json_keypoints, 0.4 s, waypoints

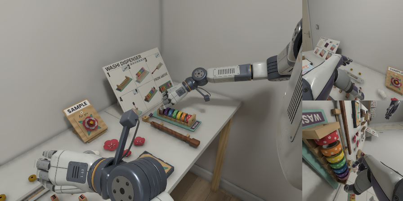R 549 -419 67, 72 -13 -68, 18 98 0, 41, tips 15 8 125, 15 84 125, 6 44 71, -10 40 63, -22 39 57. L 539 170 254, 61 -50 -61, -77 -57 -30, 96, tips 15 12 123, 21 -106 124, 4 -106 125, -13 -107 122, -28 -104 102. Base. Camera 221 396 597, 39 -78 -50, -90 -43 -3
{"right": {"points": [462.8, -402.5, 149.0, 543.5, -448.6, 67.1, 554.4, -388.7, 66.9], "thumb": [15.2, 8.1, 124.6], "index": [15.1, 84.4, 125.4], "middle": [6.5, 43.5, 71.4], "ring": [-10.0, 40.1, 63.1], "little": [-21.5, 39.1, 57.0]}, "left": {"points": [466.0, 230.6, 327.0, 494.9, 137.6, 236.1, 583.9, 203.2, 271.3], "thumb": [15.1, 12.0, 123.1], "index": [21.1, -105.6, 124.2], "middle": [4.0, -106.2, 125.3], "ring": [-12.6, -106.9, 121.5], "little": [-28.2, -104.4, 102.2]}, "base": [0.0, 0.0, 0.000]}

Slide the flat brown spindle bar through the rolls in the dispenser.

{"right": {"points": [463.1, -402.6, 154.1, 543.3, -449.1, 71.9, 554.9, -389.0, 72.0], "thumb": [15.3, 8.1, 124.6], "index": [15.2, 85.1, 125.4], "middle": [6.5, 43.5, 74.4], "ring": [-10.1, 40.5, 65.4], "little": [-20.7, 38.8, 58.9]}, "left": {"points": [466.5, 230.5, 327.6, 495.4, 137.4, 236.6, 584.4, 203.0, 271.8]}, "base": [0.1, 0.1, 0.000]}
